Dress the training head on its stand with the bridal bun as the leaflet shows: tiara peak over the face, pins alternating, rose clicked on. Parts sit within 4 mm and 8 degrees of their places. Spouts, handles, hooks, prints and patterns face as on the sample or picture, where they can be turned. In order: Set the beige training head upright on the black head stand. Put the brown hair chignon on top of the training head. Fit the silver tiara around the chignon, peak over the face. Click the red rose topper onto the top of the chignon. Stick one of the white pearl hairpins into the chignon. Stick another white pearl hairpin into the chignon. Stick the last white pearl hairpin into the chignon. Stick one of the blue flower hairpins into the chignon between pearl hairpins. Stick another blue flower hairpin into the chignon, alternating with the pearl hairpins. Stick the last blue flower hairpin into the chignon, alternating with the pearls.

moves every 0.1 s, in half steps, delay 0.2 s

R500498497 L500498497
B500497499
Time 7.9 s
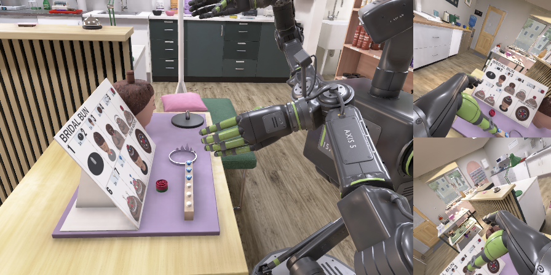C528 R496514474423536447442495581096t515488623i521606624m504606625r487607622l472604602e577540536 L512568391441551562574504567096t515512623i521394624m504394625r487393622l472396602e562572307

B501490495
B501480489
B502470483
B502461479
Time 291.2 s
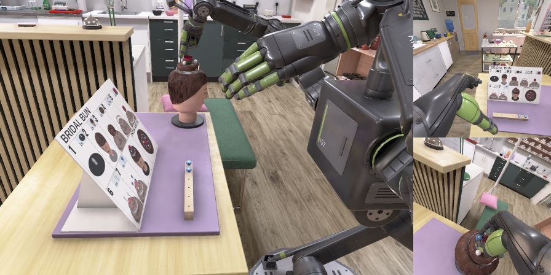C528 R475559532473596496487501599005t515533624i516561625m507544566r490542559l479541553e560538531 L521536373467580550590511542096t515512623i521394624m504394625r487393622l472396602e562545298

R502510499
R502510499
R499510498
R499510498
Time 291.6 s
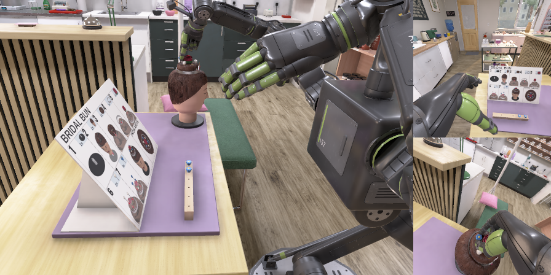C528 R475562532473596496487501599005t515533624i516561625m507544566r490542559l479541553e561539532 L521536373467580550590511542096t515512623i521394624m504394625r487393622l472396602e562545298

R502510499
R502510499t501505499m500500501l500500501
hold
Ri500495498
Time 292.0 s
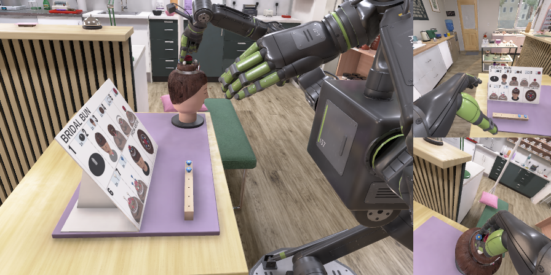C528 R475564532473596496487501599005t515533624i516561625m507544566r490542559l479541553e561540533 L521536373467580550590511542096t515512623i521394624m504394625r487393622l472396602e562545297

Rt501506499i500493498l501500500
Rt502507498i501492497m500500499r500501499l501501499
Rt501506498i501494498l500501499
Rt500502500i500498500r500500499l499500500
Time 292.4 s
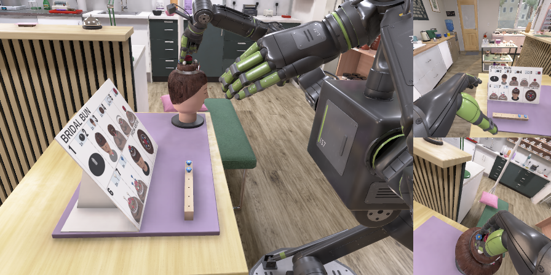C528 R475564532473596496487501599004t515533624i515561625m507544567r490542559l478540554e561541533 L521536373467580550590511542096t515512623i521394624m504394625r487393622l472396602e562545297

R500500500t500499500i500501500m500500501r500499501l500499501
Rt500498500i500502500m500500501r500499501
hold
R500498500
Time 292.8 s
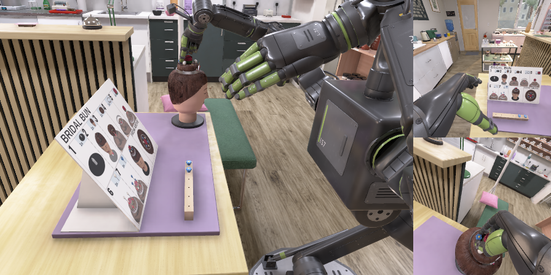C528 R475564532473596496487501599005t516533624i515562625m507544566r490542559l478540554e561541533 L521536373467580550590511542096t515512623i521394624m504394625r487393622l472396602e562545297

R502496499
R500484497
R501470494e500482490
R500462484502496499500e499476486
R503464469503490497500t500499500m500499503r500500502l500500502
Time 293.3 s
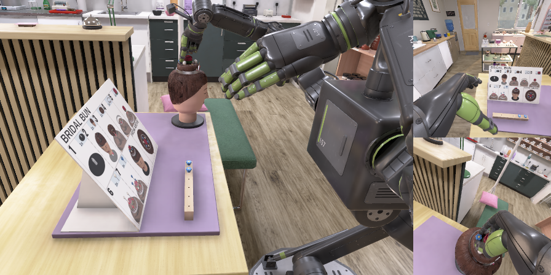C528 R475564532473596496487501599007t516531624i516563625m507544567r490541559l478540554e561540532 L521536373467580550590511542096t515512623i521394624m504394625r487393622l472396602e562545297

R503478443503482495500t499499500m500498504
R504494422505476491500
R505512405505472488500t499499500i499501500m499499503r500500502l501500502
R508526396505470488500r500500502e485488481
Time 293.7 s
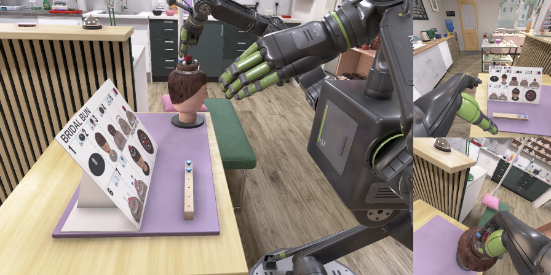C528 R475557525476597495480500598007t516531624i516563625m507543569r490541561l478540555e560536530 L521536373467580550590511542096t515512623i521394624m504394625r487393622l472396602e562545297

R509538397505470488500m499500502e485488481
R511542400505470488500m500501502r500500502l500500502e482492481
R513548402504470489500r500500502e476496481
R514552403504470489500e474498477
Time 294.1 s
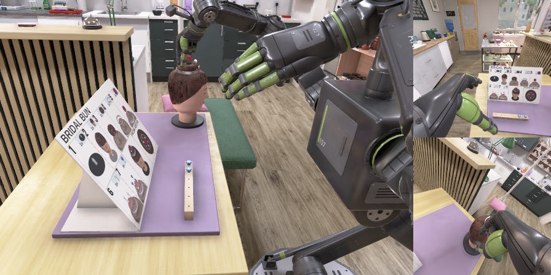C528 R477563504486599496459498591008t515530624i515564625m506542572r490541563l479540557e556533525 L521536373467580550590511542096t515512623i521394624m504394625r487393622l472396602e562545297

R514554406505472491500m500501501r500499501l501499501e470498473
R515556408505474491500m500501501r500499501e466498468
R513558409505474491500e464498462
R516560409506476492500e460500458
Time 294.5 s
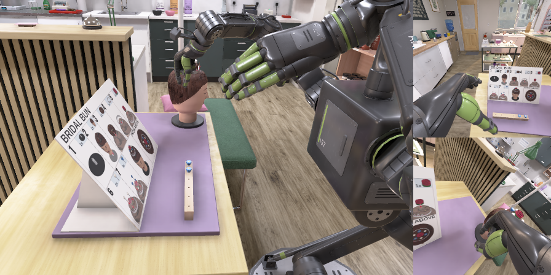C528 R481575483495600498440498580008t515530624i515564625m506543573r490541565l478540559e550532520 L521536373467580550590511542096t515512623i521394624m504394625r487393622l472396602e562545298

R518560411506476492500r500500501e458502452
R518560411506476492500e457504447
R518564411505478493500e456506440
R518564411505478493500
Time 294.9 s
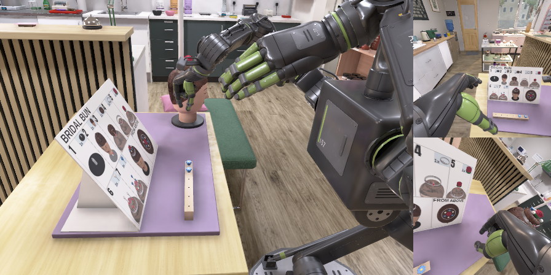C528 R484588463501600503426499567009t515530624i515564625m506544574r490540566l479539560e542532511 L521536373467580550590511542096t515512623i521394624m504394625r487393622l472396602e562545298

R519562412505480493500
R517560414505480493500
R515554421505482496500
R514548432503486497500e474514436
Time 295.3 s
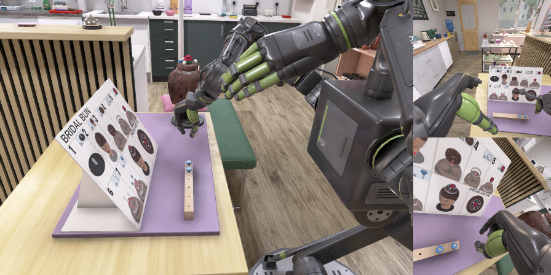C528 R488602444506599508416500554009t515530624i515564625m506544574r490540566l479539560e532535497 L521536373467580550590511542096t515512623i521394624m504394625r487393622l472396602e562545298

R512534451503490497500
R509520470502494499500
R505508488
R502500499
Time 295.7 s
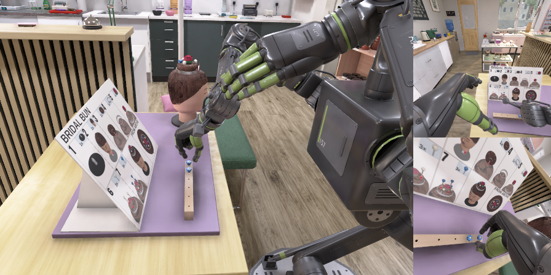C528 R491613429507599513411501545009t515530624i515564625m506544574r490540566l479539560e526538483 L521536373467580550590511542096t515512623i521394624m504394625r487393622l472396602e562545298

hold
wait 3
R501498504
hold
hold
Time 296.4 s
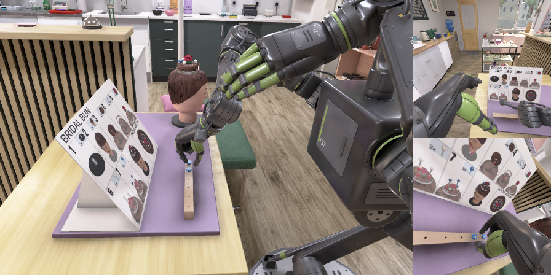C528 R491614427507599513410501544009t515530624i515564625m506544574r490540566l479539560e525539481 L521536373467580550590511542096t515512623i521394624m504394625r487393622l472396602e562545298

hold
R497506505
R494514508
R495520507497498500500
R500520503
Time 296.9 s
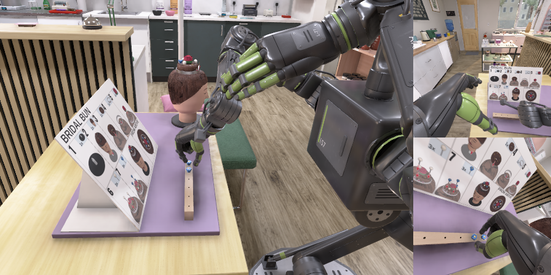C528 R491615428507599513410501544009t515530624i515564625m506544574r490540566l479539560e525539481 L521536373467580550590511542096t515512623i521394624m504394625r487393622l472396602e562545298

R503518503500500500500
R501514502
R501508502
hold
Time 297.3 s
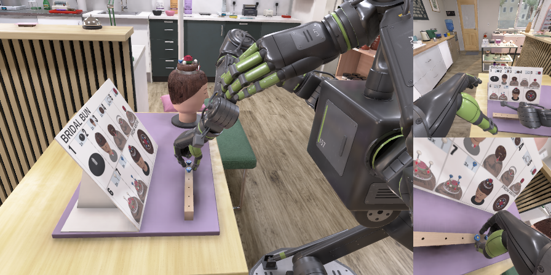C528 R490619429508599512410502543009t515530624i515564625m506544574r490540566l479539560e524542482 L521536373467580550590511542096t515512623i521394624m504394625r487393622l472396602e562545298

hold
hold
Rt500504500i500496500
hold
hold
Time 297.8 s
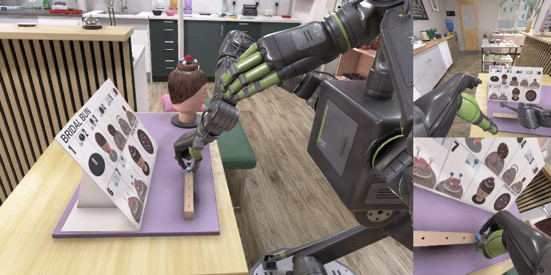C528 R490620429508599512410502543009t515530624i515564625m506544574r490540566l479539560e523543482 L521536373467580550590511542096t515512623i521394624m504394625r487393622l472396602e562545298

Rt500499500i500499500
Rt501503499i501495499m500500499r500500499l500500499
Rt501504499m500500497r500500497l500500497
Rt501505499
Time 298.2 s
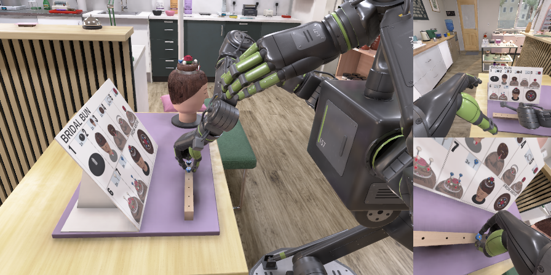C528 R490620429508599512410502543006t515532624i515562626m506544574r490540566l479539560e523543482 L521536373467580550590511542096t515512623i521394624m504394625r487393622l472396602e562545298

Rt500505499m500500497r500500497
Rt500505499i500496499m500500497r500500497l501501498
Rt500505499i500495499m500500497
Rt501506499m500500497r500501497l500501498
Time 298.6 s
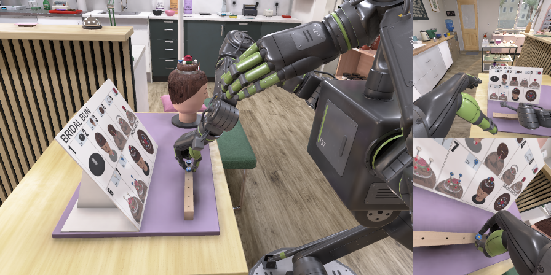C528 R490620429508599512410501543004t515533624i516561625m507544571r490540563l479539557e523543482 L521536373467580550590511542096t515512623i521394624m504394625r487393622l472396602e562545298

Ri501494498m500500497l500501498
Rr500501498
Rt500507498i501493498m500500498r500501498
Rl500500499
R501490502
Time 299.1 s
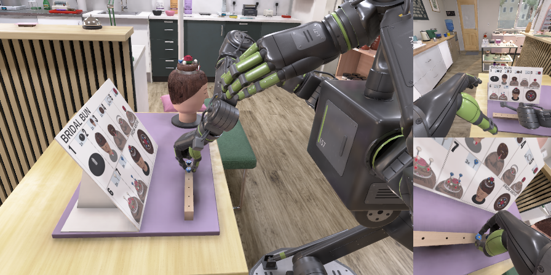C528 R490620429508599512410501543004t515533624i516560625m507544567r490541560l479541554e523543482 L521536373467580550590511542096t515512623i521394624m504394625r487393622l472396602e562545298

R501478502t501507498m500500499l500500499
R501468502r500501499
R504462502t501508498i501492498m500501498l500501499
R502458506500498500500
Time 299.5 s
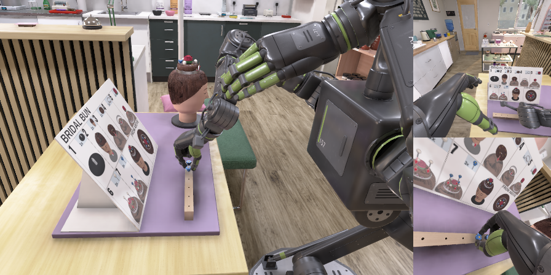C528 R490618428507599512410501543004t515534624i515560626m507544566r490542558l478541553e524542482 L521536373467580550590510542096t515512623i521394624m504394625r487393622l472396602e562545298

R501454514500494500500r499500499e518474522
R503450532500488500500i501491497l500500499e526472541
R502446550500482500500m500500499r500500499e532476564
R501442564499478498500t501509497e541482585
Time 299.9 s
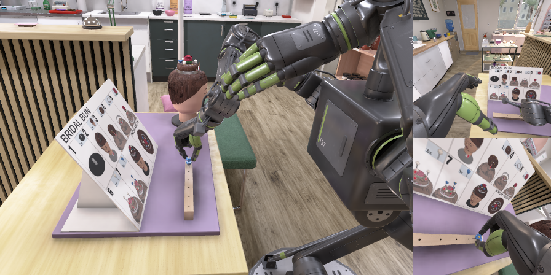C528 R490610430507599512409501542004t515534624i515560626m507545564r490543557l478542552e526537485 L521536373467580550590510542096t515512623i521394624m504394625r487393622l472396602e562545298

R501438577497472500500r500501499e551490600
R501438584498468501500e559500607
R501438587500468500500e565508602
R501440587500468500500t501510497i502490496
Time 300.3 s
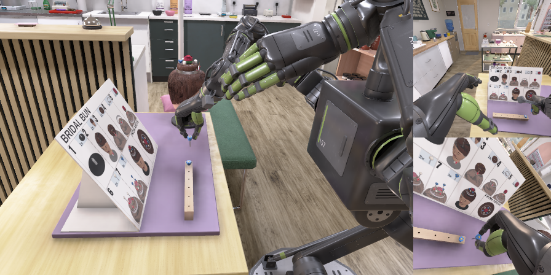C528 R490598443506599512403502526004t515534624i516560625m507545563r490543556l478541551e535533502 L521536373467580550590510542096t515512623i521394624m504394625r487393622l472396602e562545298

R502440588500468500500t501511497i502489496
R501442590500468500500
R501444590499468498500
R499446591500468500500
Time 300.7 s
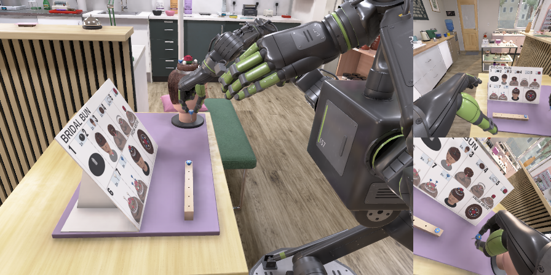C528 R490585461502599512400502502004t515534624i516560625m507545563r490543556l478541551e550537523 L521536373467580550590511542096t515512623i521394624m504394625r487393622l472396602e562545297

R499448591500468500500e554532544
R499448591500470500500e545526533
R497450591501470502500e533524525
R496454593503472500500e525520518
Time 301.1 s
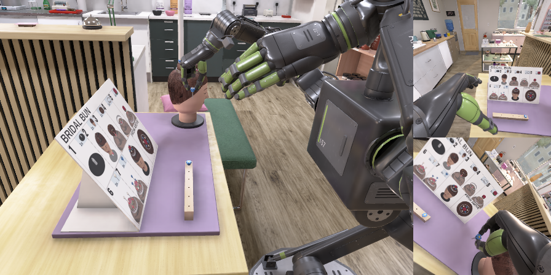C528 R489573481499599511402501478004t515534624i516560625m507545563r490543556l478541551e562546536 L521536373467580550590511542096t515512623i521394624m504394625r487393622l472396602e562545298

R496458593503472500500e519516513
R495460595501472502500e512510508
R493464596503474500500e504502502
R495470589504478502500e499498498
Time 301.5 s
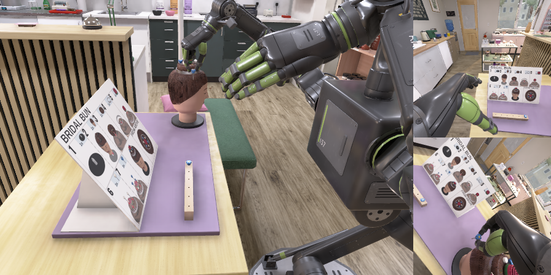C528 R488563501496599511409501458004t515534624i516560625m507545563r490543556l478541551e569550540 L521536373467580550590511542096t515512623i521394624m504394625r487393622l472396602e562545297

R495476576504482502500e497496497
R495482561501486502500
R497488541501490502500
R499494524503494500500
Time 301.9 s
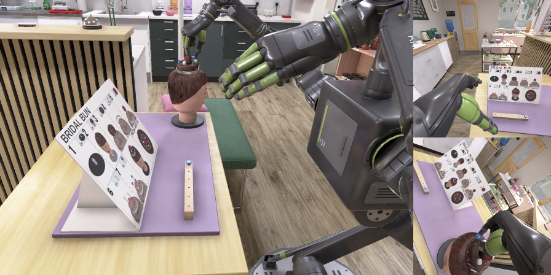C528 R487557521493599511418500443004t515534624i516560625m507545563r490543556l478541551e569550541 L521536373467580550590511542096t515512623i521394624m504394625r487393622l472396602e562545298

hold
hold
hold
hold
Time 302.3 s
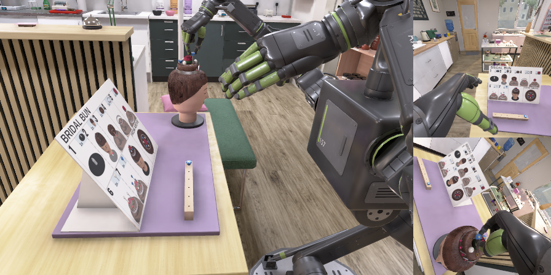C528 R486555527492599511421500439004t515534624i516560625m507545563r490543556l478541551e568550540 L521536373467580550590511542096t515512623i521394624m504394625r487393622l472396602e562545297

hold
R501498494
hold
R499498496
Rt502511497i501490497
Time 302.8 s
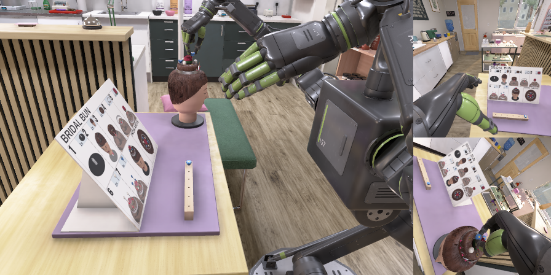C528 R486555527492599511421500439004t515534624i516560625m507545563r490543556l478541551e568550540 L521536373467580550590511542096t515512623i521394624m504394625r487393622l472396602e562545297

hold
hold
R502500499
R500504500
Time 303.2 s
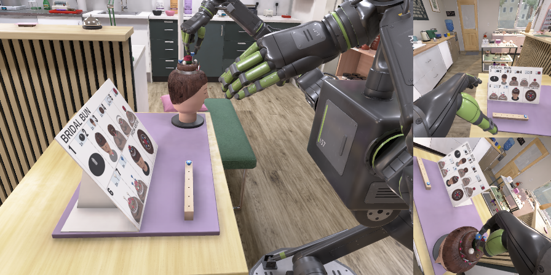C528 R486555527492599511421500439003t515534624i516560625m507545563r490543556l478541551e568550540 L521536373467580550590511542096t515512623i521394624m504394625r487393622l472396602e562545297

R500508500498502501500
R502510499
R502510499500500500500
R502508499
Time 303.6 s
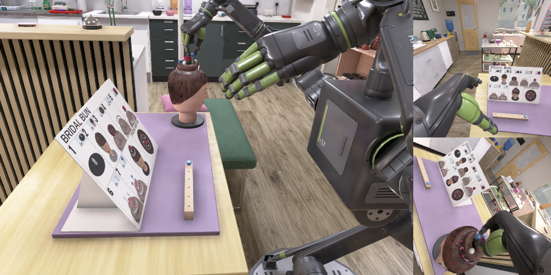C528 R486557527491599511420500440003t516534624i516560625m507545563r490543556l478541551e568550540 L521536373467580550590511542096t515512623i521394624m504394625r487393622l472396602e562545297

R502508499
R502508499
R500508497
R499510498
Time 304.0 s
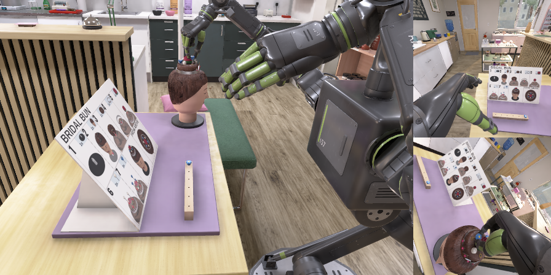C528 R486559527491599511420500440003t516534624i516560625m507545563r490543556l478541551e569552541 L521536373467580550590511542096t515512623i521394624m504394625r487393622l472396602e562545297

R500510500
R502510499
R502510499
R500510497
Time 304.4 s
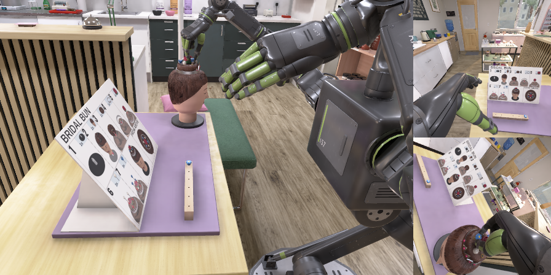C528 R486561527491599511420500440003t516534624i516560625m507545563r490543556l478541551e569553542 L521536373467580550590511542096t515512623i521394624m504394625r487393622l472396602e562545297

R500510497
R502508499
R500506500
hold
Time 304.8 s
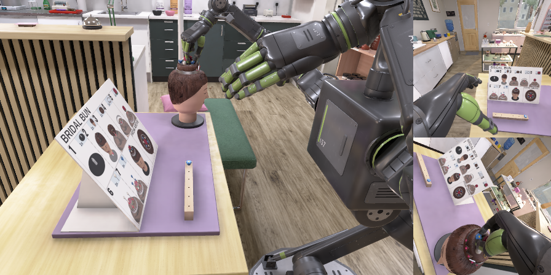C528 R486564527491599511420500440003t516534624i516560625m507545563r490543556l478541551e570555542 L521536373467580550590511542096t515512623i521394624m504394625r487393622l472396602e562545297

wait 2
R500500497t500506498i501494498
Rt500501500i500499500
R500498500t500498500i500502500
R500498500t501497500i500503500
hold
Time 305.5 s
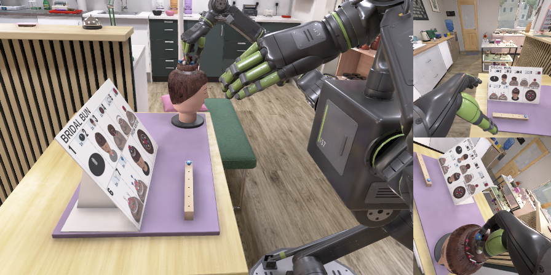C528 R486564527491599511420500440005t515533624i515561625m507545563r490543556l478541551e570555542 L521536373467580550590511542096t515512623i521394624m504394625r487393622l472396602e562545297

R500494497t500499500
R500484497
R502474496m500500502r500499502l500500501
R503474485t500499500m500498504r500498503
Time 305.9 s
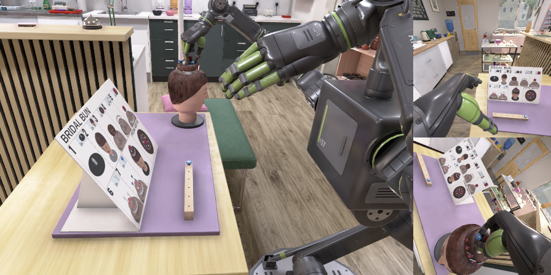C528 R486564527492599511420500440008t516531624i516563625m507545563r490543556l478541551e570555542 L521536373467580550590511542096t515512623i521394624m504394625r487393622l472396602e562545297

R504484471m500499508r500496505l501498505
R506504454500502500500m499500505r500498506l501499503
R506522438m500500503r500500504l501498505e509506505
R509538423500502500500m500500502r500500503l501499504e511510507
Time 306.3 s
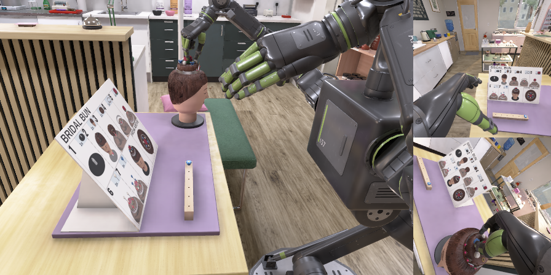C528 R486560523491599511420500440008t515530624i516564625m507543569r490540560l478540554e569553541 L521536373467580550590511542096t515512623i521394624m504394625r487393622l472396602e562545297

R509546413500502500500m500500502r500500502e507510505
R506552410m500500502r500500502l500500502
R505554408500502500500m500500502r500500502
R505558408m500500502l500500501
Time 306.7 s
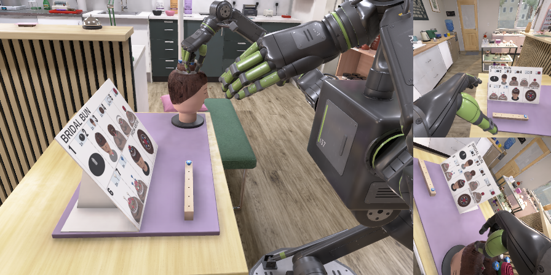C528 R488569506492599511419500441009t515530624i516564625m507544571r490540564l479539559e571555543 L521536373467580550590511542096t515512623i521394624m504394625r487393622l472396602e562545297

R505556408m500500502
R503556409
R503556409e470484483
R502556411500502500500
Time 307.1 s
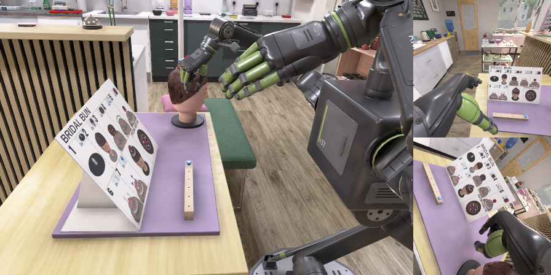C528 R489582486492599512419501442008t515530624i516564625m507544573r490540566l479539560e568556542 L521536373467580550590511542096t515512623i521394624m504394625r487393622l472396602e562545298

R503554412
R503556412
R502558411
R503558409e439484454
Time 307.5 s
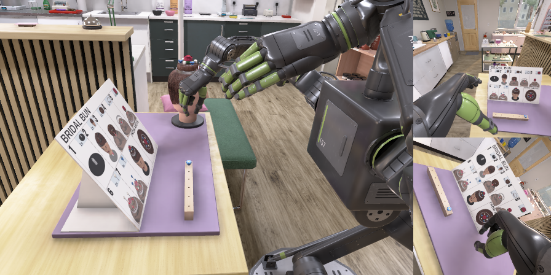C528 R490594467493599512418501443008t515530624i516564625m507544574r490540566l479539560e560552537 L521536373467580550590511542096t515512623i521394624m504394625r487393622l472396602e562545298

R503556412498502501500e439484447
R504550419
R504544429
R502532449
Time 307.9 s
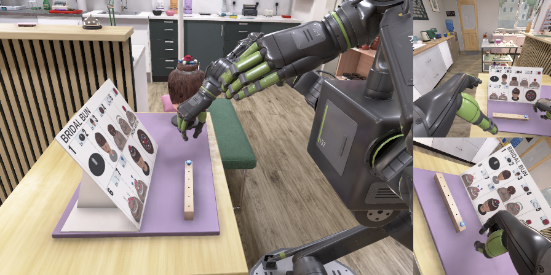C528 R490607448493599512418501443008t515530624i516564625m507544574r490540566l479539560e547549527 L521536373467580550590511542096t515512623i521394624m504394625r487393622l472396602e562545298

R502520467
R501508486
hold
R501498502
